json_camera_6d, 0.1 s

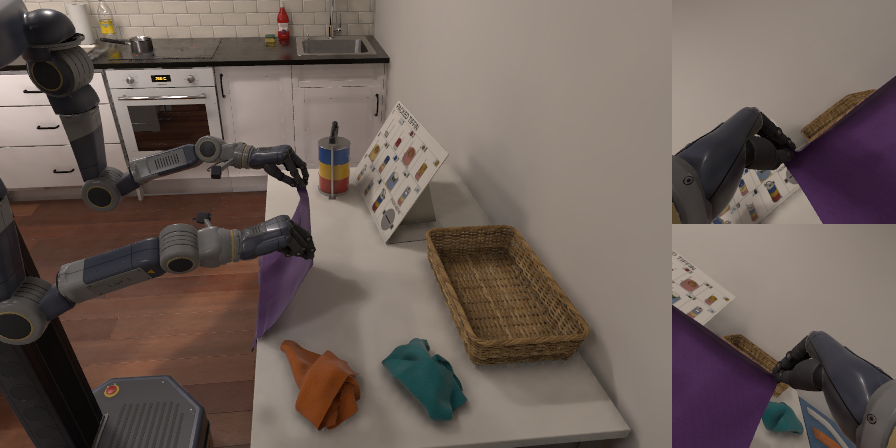R -59 54 904, 67 48 57, 68 -70 -21, 0, tips 15 42 126, 24 48 125, 6 49 127, -10 43 56, -22 42 51. L -85 -101 1138, 70 65 31, -70 53 48, 0, tips 15 -40 125, 24 -48 125, 4 -49 126, -10 -43 56, -22 -41 51. Base. Camera 1604, 0 -83 -55
{"right": {"position": [-0.059, 0.054, 0.904], "rotation": [-0.301, -0.528, 0.794, 0.679, -0.703, -0.210], "gripper": 0.000, "thumb": [0.015, 0.042, 0.126], "index": [0.024, 0.048, 0.125], "middle": [0.006, 0.049, 0.127], "ring": [-0.010, 0.043, 0.056], "little": [-0.022, 0.042, 0.051]}, "left": {"position": [-0.085, -0.101, 1.138], "rotation": [-0.152, 0.549, -0.822, -0.702, 0.526, 0.481], "gripper": 0.000, "thumb": [0.015, -0.040, 0.125], "index": [0.024, -0.048, 0.125], "middle": [0.004, -0.049, 0.126], "ring": [-0.010, -0.043, 0.056], "little": [-0.022, -0.041, 0.051]}, "base": [0.000, 0.000, 0.000]}

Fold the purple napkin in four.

{"right": {"position": [-0.051, 0.064, 0.912], "rotation": [-0.301, -0.528, 0.794, 0.679, -0.704, -0.211], "gripper": 0.000, "thumb": [0.017, 0.068, 0.115], "index": [0.020, 0.037, 0.120], "middle": [0.005, 0.037, 0.120], "ring": [-0.010, 0.043, 0.056], "little": [-0.022, 0.042, 0.051]}, "left": {"position": [-0.077, -0.092, 1.146], "rotation": [-0.151, 0.549, -0.822, -0.701, 0.527, 0.480], "gripper": 0.000, "thumb": [0.018, -0.064, 0.115], "index": [0.021, -0.039, 0.121], "middle": [0.005, -0.038, 0.120], "ring": [-0.010, -0.043, 0.056], "little": [-0.021, -0.041, 0.051]}, "base": [0.000, 0.000, 0.000]}
